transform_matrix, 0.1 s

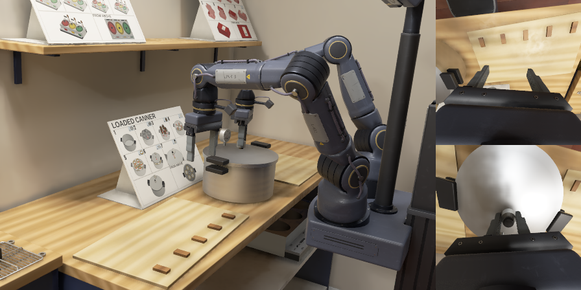R 482 -26 191, 0 0 -100, -27 96 0, 31. L 431 342 232, 0 0 -100, 17 98 0, 84. Base. Camera -241 1505 613, 46 -85 -25, -87 -49 7
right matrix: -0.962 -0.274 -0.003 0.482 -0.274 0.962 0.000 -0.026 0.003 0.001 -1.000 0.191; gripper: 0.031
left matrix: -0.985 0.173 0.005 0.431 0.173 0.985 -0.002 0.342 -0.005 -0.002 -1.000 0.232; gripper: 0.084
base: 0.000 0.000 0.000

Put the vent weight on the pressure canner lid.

right matrix: -0.962 -0.273 -0.003 0.482 -0.273 0.962 0.001 -0.026 0.003 0.002 -1.000 0.190; gripper: 0.056
left matrix: -0.985 0.173 0.004 0.431 0.173 0.985 -0.002 0.342 -0.005 -0.001 -1.000 0.232
